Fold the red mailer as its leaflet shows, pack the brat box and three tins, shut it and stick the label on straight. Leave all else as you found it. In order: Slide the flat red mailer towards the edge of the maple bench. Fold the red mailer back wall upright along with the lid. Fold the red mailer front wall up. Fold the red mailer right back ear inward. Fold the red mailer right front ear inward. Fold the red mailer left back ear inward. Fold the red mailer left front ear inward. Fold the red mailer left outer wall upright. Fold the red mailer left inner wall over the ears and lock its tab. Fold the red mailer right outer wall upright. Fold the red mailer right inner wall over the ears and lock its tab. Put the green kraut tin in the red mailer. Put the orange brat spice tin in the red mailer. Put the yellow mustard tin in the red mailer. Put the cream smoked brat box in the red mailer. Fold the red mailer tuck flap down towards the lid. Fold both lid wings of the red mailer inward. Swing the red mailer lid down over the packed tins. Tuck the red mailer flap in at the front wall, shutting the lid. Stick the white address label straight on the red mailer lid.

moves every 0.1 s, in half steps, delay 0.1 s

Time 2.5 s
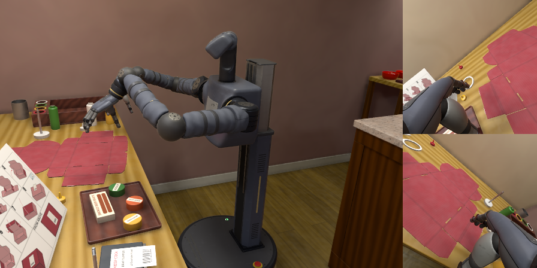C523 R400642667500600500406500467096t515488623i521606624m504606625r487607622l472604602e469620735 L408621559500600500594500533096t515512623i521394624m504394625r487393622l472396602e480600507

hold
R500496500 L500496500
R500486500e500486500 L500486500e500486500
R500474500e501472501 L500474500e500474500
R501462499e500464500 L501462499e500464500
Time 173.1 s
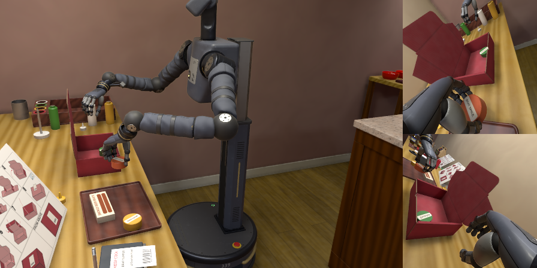C523 R371639652487593465468463413036t515521624i521572626m504573626r487573621l473575609e441622740 L425649547496600503577505437054t515489624i521420625m504420625r488427622l472425609e522605519

L452494591501518501500
L452496591501520501500
L452496591500520500500
L452498591500520500500
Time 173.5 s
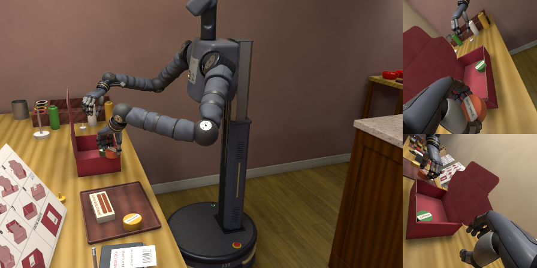C523 R371639652487593465468463413036t515521624i521572626m504573626r487573621l473575609e441622740 L414648567496600504567505426054t515489624i521420625m504420625r488427622l472425609e506612526

L453498589500520500500
L455496585501518501500t501486499i500508500
L463496567501514501500
L477498547500510500500
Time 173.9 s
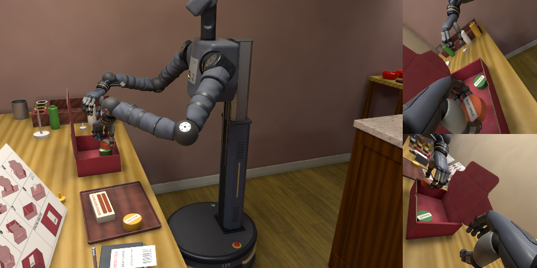C523 R371639652487593465468463413036t515521624i521572626m504573626r487573621l473575609e441622740 L404647586497600504556505417054t515489624i521420625m504420625r488427622l472425609e489616535

L489500523500506500500
hold
hold
L501498499
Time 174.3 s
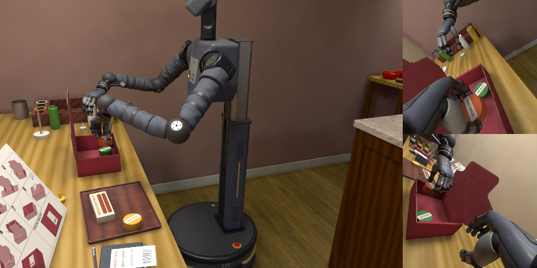C523 R371639652487593465468462413036t515521624i521572626m504573626r487573621l473575609e441622740 L400647592497600504551505414054t515489624i521420626m504420625r488427622l472425609e483617539

hold
hold
L500524500
L500552500
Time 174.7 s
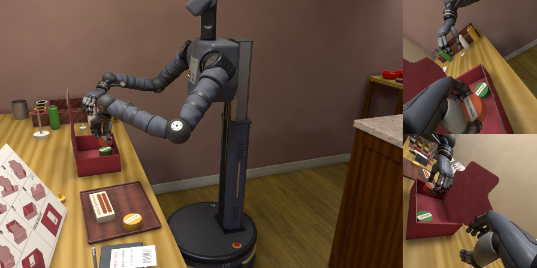C523 R371639652487593465468462413036t515521624i521572626m504573626r487573621l473575609e441622740 L400648592497600504552505415054t515489624i521420626m504420625r488427622l472425609e483617539

L501580501
L500590500
L500576500e511518512
L500552500t501490499i500506499m500504499
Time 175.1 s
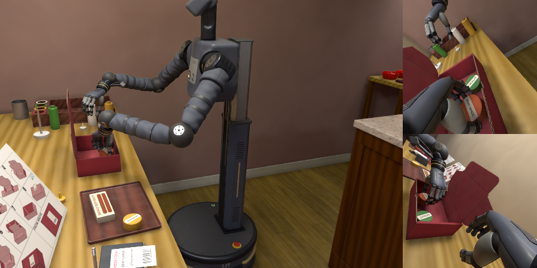C523 R371639652487593465468462413036t515521624i521572626m504573626r487573621l473575609e441622740 L400665592497600505552505415054t515489624i521420626m504420625r488427622l472425609e486622542

L501526499t500497500i500502500m500502500
Lt500501500i500499500m500499500r500499500l500499500
L500498500t500502500i500498500m500498500r500497500l500497500
Lt500503500i500497500m500496500r500496500l500496500
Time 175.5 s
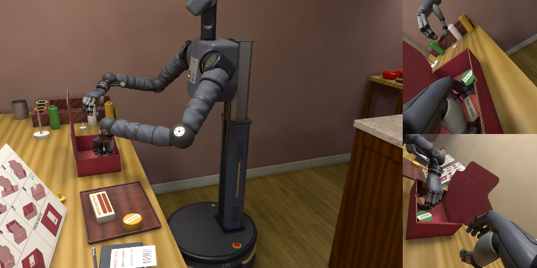C523 R371639652487593465468462413036t515521624i521572626m504573626r487573621l473575609e441622740 L401670592497600504552505414057t515491624i521419626m503419625r488426622l472424609e487623543

Lt500504500i500496500m500496500r500495500l500495500
Lt500505500i500494500m500494500r500487500l500487499
Lt500503500r500488500
Lt500501500
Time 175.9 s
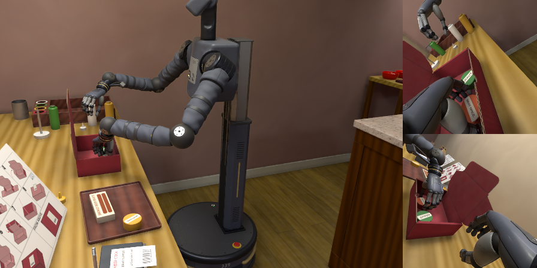C523 R371639652487593465468462413036t515521624i521572626m504573626r487573621l473575609e441622740 L400670592497600504552505415067t515495624i521413626m503413625r488415622l472412609e487623543

hold
Lm501499500l501501500
Ll501501500
Ll500499500
Ll500499500
hold
L500496500
L500476500
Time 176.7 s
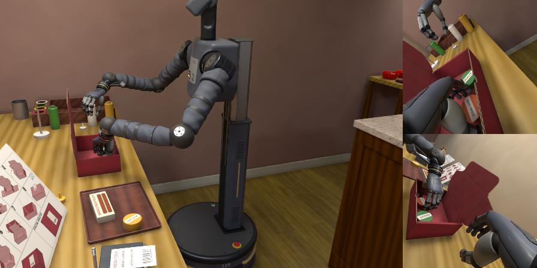C523 R371639652487593465468462413036t515521624i521572626m504573626r487573621l473575609e441622740 L400670592497600504552505415069t515496624i521412626m504411625r488411622l472409608e487623543

L500448500
L502420496
L505406488500498500500t500503500i500496500m500496500r500496500l500497499
L520428456499490499500
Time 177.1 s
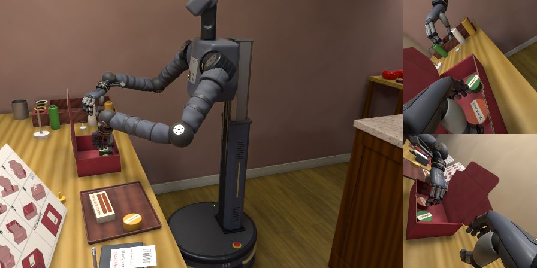C523 R371639652487593465468462413036t515521624i521572626m504573626r487573621l473575609e441622740 L401659592497600504552505415069t515496624i521412626m504411625r488411622l472409608e486620541

L536464420499482499500
L545488399500480497500
L546494395501478499500
L545496397499478499500
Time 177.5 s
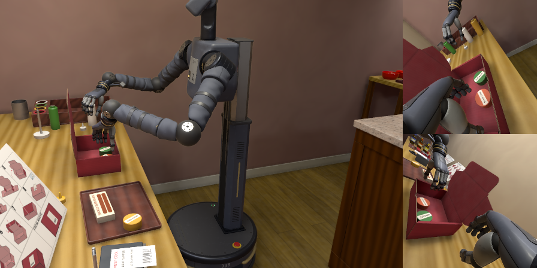C523 R371639652487593465468462413036t515521624i521572626m504573626r487573621l473575609e441622740 L406649580497600503559505420076t515498624i521408626m504407625r488407622l472406607e495615531

L543498398499478499500
L542500399499478499500
L543502398499480499500
L543504398499480499500
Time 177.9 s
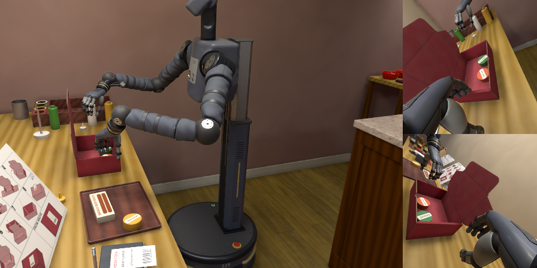C523 R371639652487593465468462413036t515521624i521572626m504573626r487573621l473575609e441622740 L417649555497600503573504432076t515498624i521408626m504407625r488407622l472406607e511609523

L543508398499478499500
L545510399499478499500
L545512399499478499500
L543512398499478499500e543460486
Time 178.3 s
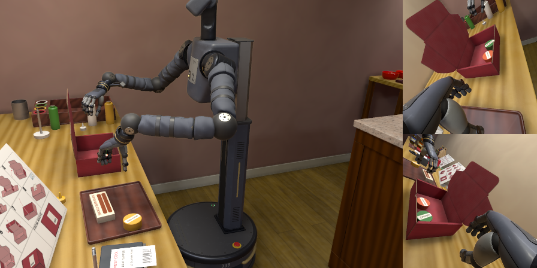C523 R371639652487593465468462413036t515521624i521572626m504573626r487573621l473575609e441622740 L426650532498600502583503445076t515498624i521408626m504407625r488407622l472406607e525602518

L543512398499478499500
L543512398499480499500
L545514399499480499500
L545512399499478499500
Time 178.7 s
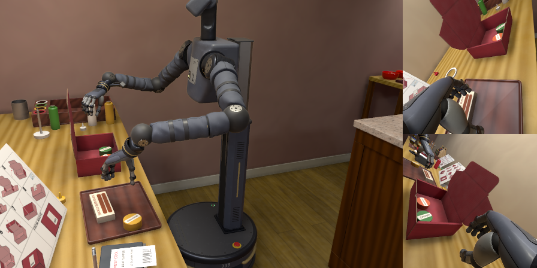C523 R371639652487593465468462413036t515521624i521572626m504573626r487573621l473575609e440622740 L436653510498600501591502459076t515498624i521408626m504407625r488407622l472406607e533594516

L542512399499478499500
L542512399499478499500
L540516406499480499500
L530526434499486499500
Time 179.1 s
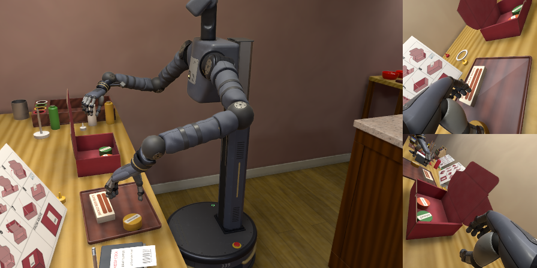C523 R371639652487593465468462413036t515521624i521572626m504573626r487573621l473575609e441622740 L445655488499600500597501475076t515498624i521408626m504407625r488407622l472406607e536592516

L516534467
L504524489499498499500
hold
hold
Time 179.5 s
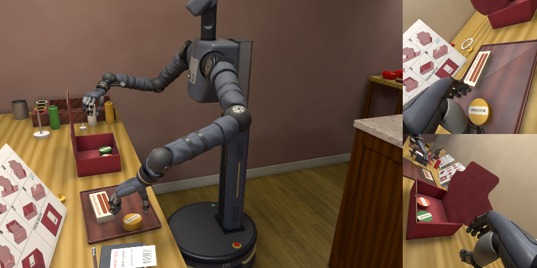C523 R371639651487593465468462413036t515521624i521572626m504573626r487573621l473575609e441622740 L450661478500600500598500481076t515498624i521408626m504407625r488407622l472406607e534596516

L501500501
L501502501
L501516501
L504532502
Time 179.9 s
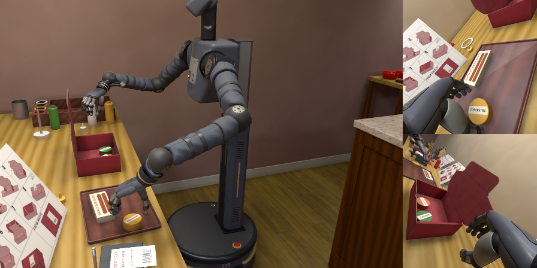C523 R371639652487593465468462413036t515521624i521572626m504573626r487573621l473575609e440622740 L450661478500600500598500481076t515498624i521408626m504407625r488407622l472406607e534596516

L504540502
L500536500
L499522501
hold
